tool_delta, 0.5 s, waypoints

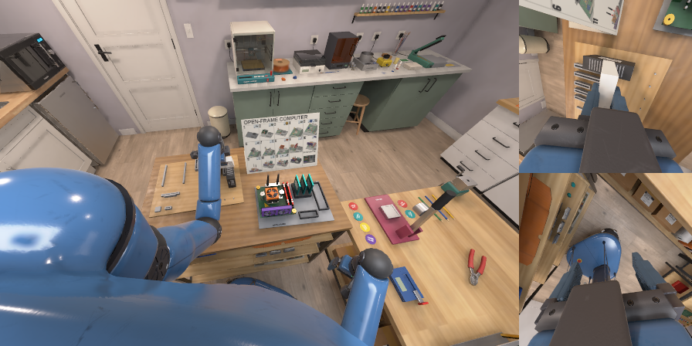R 318 748 96, 0 100 0, 82 0 -58, 94. L -168 596 538, 1 93 36, 14 36 -92, 24. Base. Head 20 52. Camera 1644, 0 79 61, 100 0 0

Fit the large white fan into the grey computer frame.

R500500500 L676591445504524497476 B500500500 E499500
